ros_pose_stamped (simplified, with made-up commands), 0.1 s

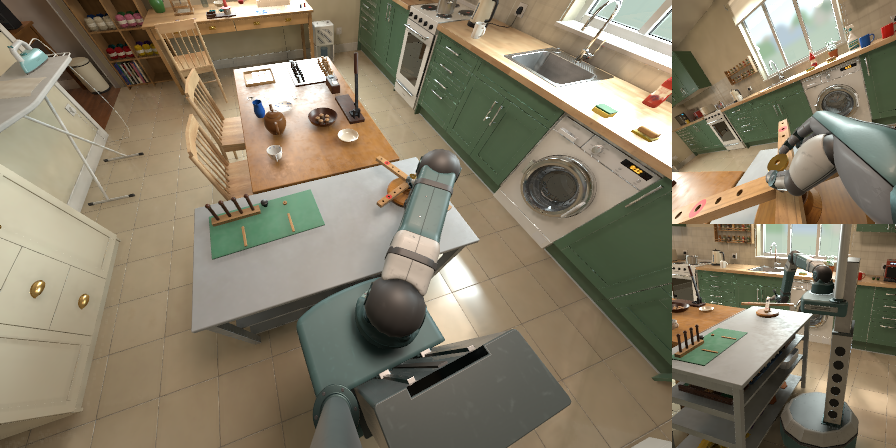R 578 -489 132, 91 -12 -39, -11 -99 5, 16, tips 15 25 124, 15 68 125, 6 45 63. Base. Head -22 57. Camera 5 146 907, 50 -21 -84, -38 -93 0
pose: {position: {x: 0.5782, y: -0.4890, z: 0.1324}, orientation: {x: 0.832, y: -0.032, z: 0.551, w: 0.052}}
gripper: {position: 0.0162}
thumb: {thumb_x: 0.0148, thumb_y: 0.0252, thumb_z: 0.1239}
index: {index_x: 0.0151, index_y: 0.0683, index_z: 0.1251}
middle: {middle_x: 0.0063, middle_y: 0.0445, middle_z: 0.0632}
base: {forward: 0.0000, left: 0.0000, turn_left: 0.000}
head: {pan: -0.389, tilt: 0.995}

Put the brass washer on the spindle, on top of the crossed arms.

pose: {position: {x: 0.5786, y: -0.4882, z: 0.1283}, orientation: {x: 0.832, y: -0.032, z: 0.551, w: 0.052}}
gripper: {position: 0.0013}
thumb: {thumb_x: 0.0163, thumb_y: 0.0347, thumb_z: 0.1219}
index: {index_x: 0.0162, index_y: 0.0595, index_z: 0.1233}
middle: {middle_x: 0.0063, middle_y: 0.0446, middle_z: 0.0631}
head: {pan: -0.387, tilt: 0.995}
